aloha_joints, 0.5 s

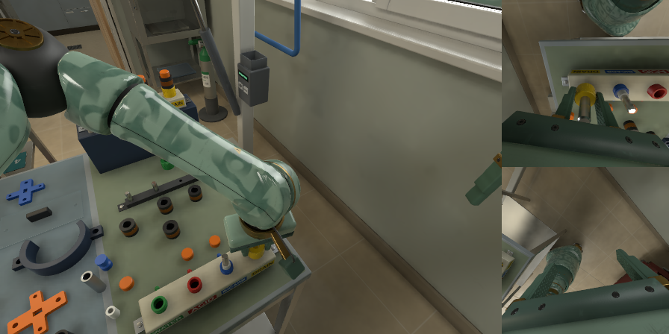R joints 98 74 -75 115 145 -131 90, 405 -369 1079, 0 0 -100, -1 -100 0, 110. L joints 110 8 -119 113 106 -77 148, 381 17 911, 13 5 -99, -37 93 0, 35. Torso joints 326. Base. Head 5 45. Camera 151 7 1365, 70 6 -71, 9 -100 0
[1.915, 0.133, -2.072, 1.964, 1.851, -1.344, 2.583, 0.32, 1.716, 1.294, -1.316, 2.012, 2.525, -2.285, 1.570, 1.00, 0.326, 0.000, 0.000, 0.000, 0.086, 0.785]

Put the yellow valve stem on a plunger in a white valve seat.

[1.914, 0.133, -2.072, 1.963, 1.851, -1.344, 2.583, 0.46, 1.717, 1.294, -1.316, 2.012, 2.525, -2.286, 1.571, 1.00, 0.326, 0.000, 0.000, 0.000, 0.086, 0.785]
